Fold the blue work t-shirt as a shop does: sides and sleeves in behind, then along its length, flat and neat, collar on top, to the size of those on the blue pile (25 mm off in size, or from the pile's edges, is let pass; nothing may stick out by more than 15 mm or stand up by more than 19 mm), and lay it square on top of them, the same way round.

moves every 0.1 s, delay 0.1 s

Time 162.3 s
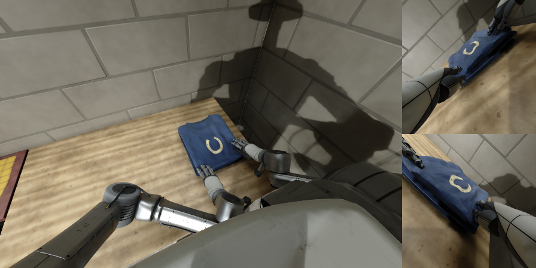C552 R559674347500599514449488585039t530605601i529655605m505665611r480657605e637595270 L513675308490599509533512406039t530395601i529345605m505335610r481345608e439620278 E476552

R500480498i500500499 L499480498e499507492
R500477498m500501499 L499477498i500500499m500500501r500501500e500508491
R499478498t501502498i500501499 L499478498i500499499m500498498r500495494e502506492
R499480499t501504496 L501480499m500497497e505508490
R500480499t501504496 L502481499500501499500e513529459
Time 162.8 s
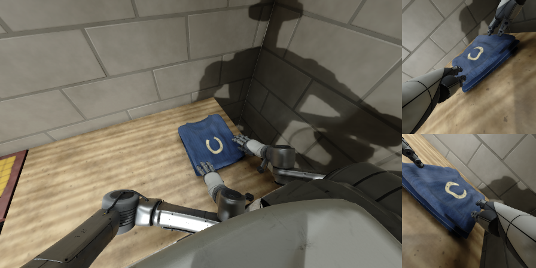C552 R559665347501599513449489585043t530601605i529655604m505666610r480657605e640588273 L513664308490599507534510406039t530395601i529345605m505336612r481348611e439623274 E476552

R500477499499500500500 L495479499i500500499e512533451
R500471499498500501500 L487475497500500499500i500499498e507523461
R500469501498500501500 L479474498500501498500i500500499e497514474
R501471502497500501500 L473477499499503498500r500501500e488510480
R501475502497500500500 L470481498499503498500r499497496e484508483
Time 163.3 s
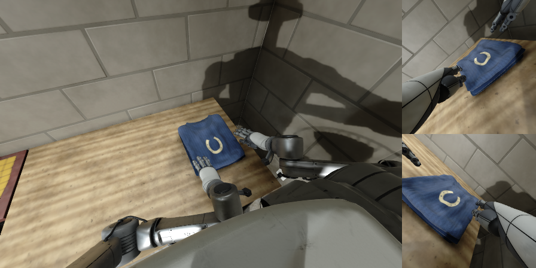C552 R559651348500599510449491586040t530604601i529655604m505666610r480657605e644576278 L508652308493600506532508406040t530395601i529345604m505334610r482347609e441635256 E476552

R502479501497499500500 L471484497500503498500e481504488
R502481501 L472487497500502499500e477501493
R503482501498500501500 L471488497500502499500e475498496
R504484501 L470489497500503499500e472498496
R504485501499500500500 L468490496500503499500e471497495
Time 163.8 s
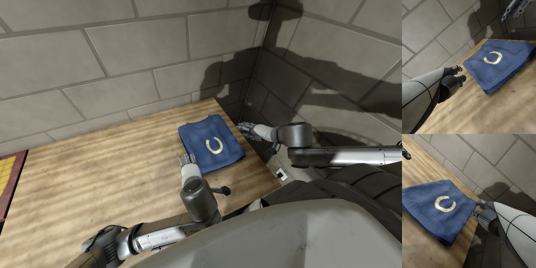C552 R561641349498600505449495586040t530604601i529655604m505666610r480657605e646560284 L493645307497600505527506404040t530395601i529345604m505334610r481347610e430636250 E476552

R504487502499499500500 L467491496500503499500e470496493
R504489502499499500500 L466493496500503499500e469494491
R504491502499499500500 L468495497500502500500e469494490
R503494501 L471496497500502500500
R503496500 L477498497500502500500
